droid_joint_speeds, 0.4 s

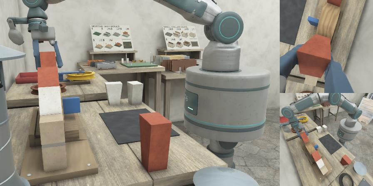R joints 4 58 51 12 74 72, 756 -3 220, -4 21 -98, 99 17 0, 59. Torso joints 220. Base. Camera 558 984 346, -17 -96 -23, -98 18 0

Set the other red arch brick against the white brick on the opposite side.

[0.00, 0.03, 0.07, -0.01, -0.12, 0.00, 0.49, 0.000, 0.000, 0.000, 0.000]
